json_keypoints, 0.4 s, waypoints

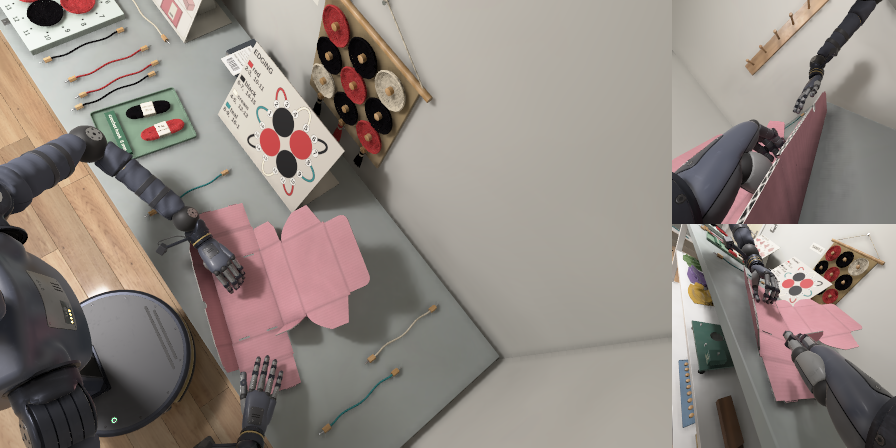R 388 -359 813, 20 24 -95, 61 72 31, 27, tips 55 104 75, 27 143 97, 5 148 108, -17 145 97, -40 123 85. L 454 -58 821, 13 -65 -75, -14 73 -66, 23, tips 16 -33 120, 21 -71 125, 4 -71 125, -12 -72 121, -27 -74 109. Camera 382 -348 2169, 31 21 -93, 85 -49 17
{"right": {"points": [363.8, -387.5, 926.8, 373.4, -375.9, 805.5, 402.4, -341.8, 820.1], "thumb": [55.2, 103.6, 74.6], "index": [26.7, 143.2, 96.7], "middle": [4.7, 148.2, 108.3], "ring": [-17.4, 144.8, 97.3], "little": [-39.7, 122.8, 85.0]}, "left": {"points": [438.6, 20.7, 910.5, 451.3, -41.9, 806.7, 457.1, -73.2, 835.1], "thumb": [15.9, -33.4, 119.6], "index": [20.9, -71.1, 125.3], "middle": [3.9, -71.0, 125.1], "ring": [-12.4, -71.9, 121.3], "little": [-27.2, -73.6, 109.3]}}

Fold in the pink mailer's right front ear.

{"right": {"points": [239.4, -371.8, 911.6, 245.8, -364.9, 789.6, 280.6, -334.2, 802.6], "thumb": [56.1, 104.0, 74.1], "index": [26.9, 143.4, 96.8], "middle": [4.7, 153.4, 102.0], "little": [-39.7, 122.9, 84.9]}, "left": {"points": [438.3, 21.2, 894.7, 448.7, -27.6, 778.8, 459.8, -84.9, 829.9], "thumb": [15.0, 2.3, 122.8], "index": [21.5, -71.1, 125.4], "middle": [3.9, -71.3, 125.3], "ring": [-12.4, -72.0, 121.4], "little": [-27.1, -73.5, 109.4]}}
